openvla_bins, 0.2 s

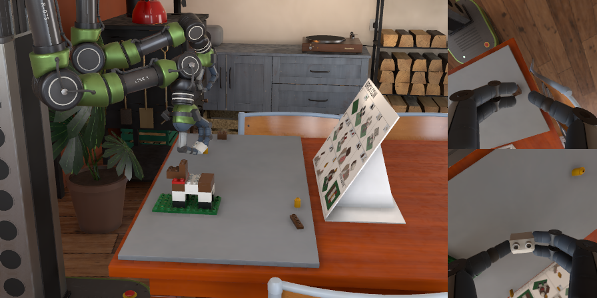R -67 4 1587, 32 81 49, 47 -58 66, 26, tips 0 -22 128, 12 22 130, -12 22 130. L -64 -199 1953, 0 95 32, 57 -26 78, 16, tips 0 17 129, 12 -16 131, -12 -16 131. Base. Camera 610, 0 -95 -33

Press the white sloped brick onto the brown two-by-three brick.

123 128 110 154 187 149 23 128 128 128 128 128 128 128 128 128 128 128 128 128 128 128 32 128 128 128 128 128 128 128 128 128 128 128 128
